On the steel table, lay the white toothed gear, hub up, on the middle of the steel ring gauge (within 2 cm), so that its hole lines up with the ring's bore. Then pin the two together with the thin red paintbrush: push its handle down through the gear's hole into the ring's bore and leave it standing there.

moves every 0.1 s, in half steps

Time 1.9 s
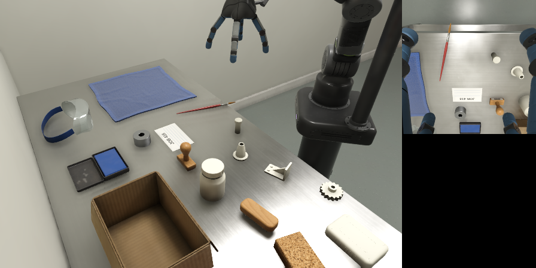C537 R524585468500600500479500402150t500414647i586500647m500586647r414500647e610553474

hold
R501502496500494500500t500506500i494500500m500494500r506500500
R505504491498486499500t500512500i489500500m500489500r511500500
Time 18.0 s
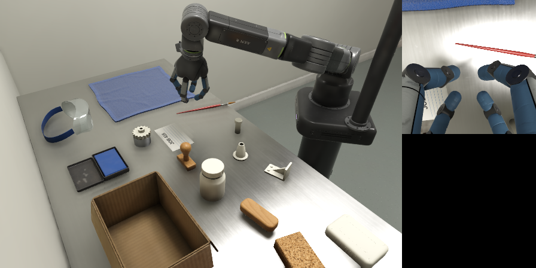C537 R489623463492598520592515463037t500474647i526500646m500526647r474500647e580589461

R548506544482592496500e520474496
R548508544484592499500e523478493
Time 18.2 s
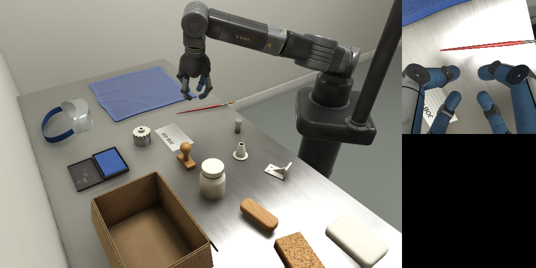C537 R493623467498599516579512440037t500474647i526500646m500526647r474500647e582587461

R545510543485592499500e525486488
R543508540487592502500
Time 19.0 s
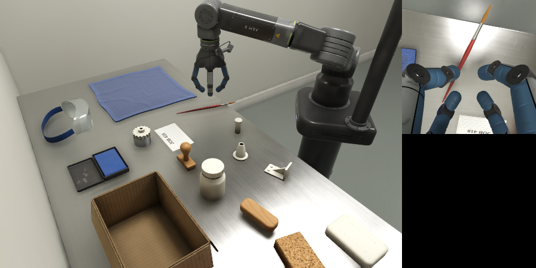C537 R506626478502600501490501401037t500474647i526500646m500526647r474500647e592583456

R521528518499574504500
R516542514499556502500
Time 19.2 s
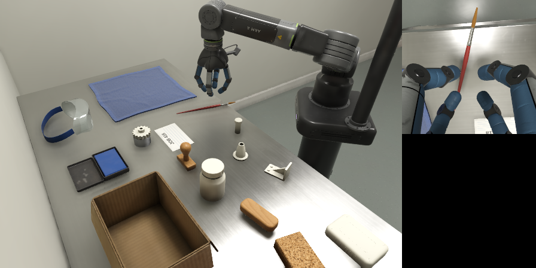C537 R508628480501600500468500405037t500474647i526500646m500526647r474500647e593584454

R510550508499536502500
R504548506500518500500
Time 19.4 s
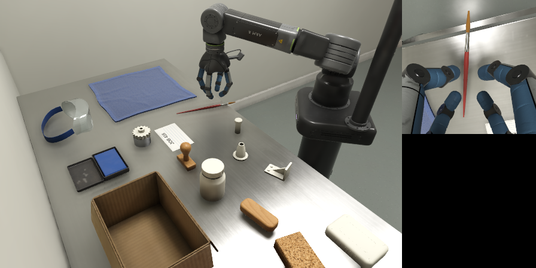C537 R509632481500600500456500410037t500474647i526500646m500526647r474500647e594586453

R502534501
R500520500
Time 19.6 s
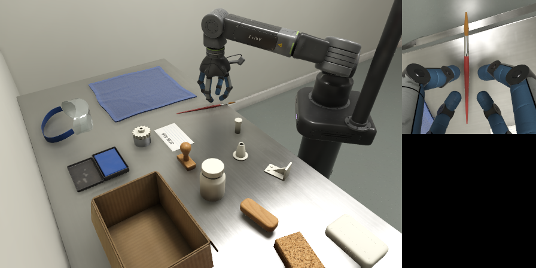C537 R509635481500600500453500412037t500474647i526500646m500526647r474500647e594588452

hold
hold
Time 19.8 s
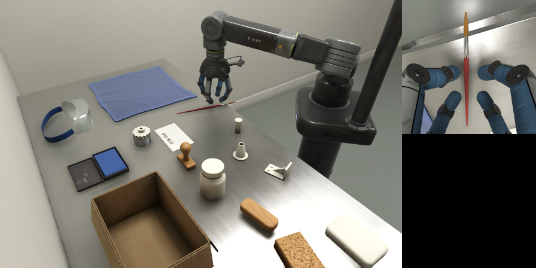C537 R509636481500600500453500412037t500474647i526500646m500526647r474500647e594588452

hold
R501510503t500503500i498500500m500496500r503500500
R501520504t500503499i497500499m500495498r504500498
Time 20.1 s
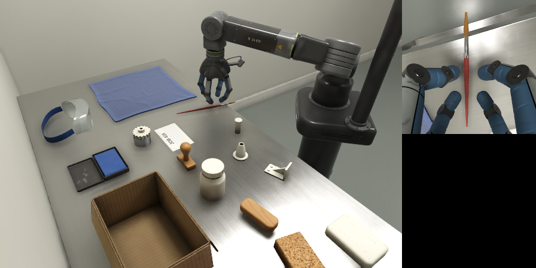C537 R509636481500600500453500412036t500474647i526500646m500526647r474500647e594588451

R500536506t500506497i492500497m500491496r509500496
R500544506t500501500i500500501m500499500r501500500
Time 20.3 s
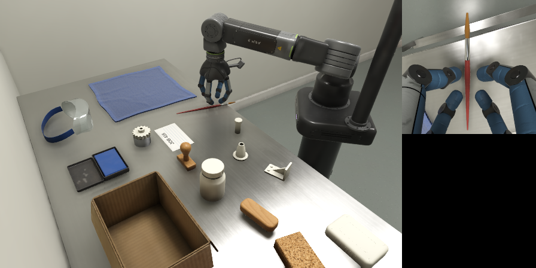C537 R509639481500600500453500412029t500477646i523500646m500521645r478500645e594589451

R501542504t500502499i497500499m500497499r503500499e502508494
R501532503t500504499i494500498m500494498r506500498e504498499
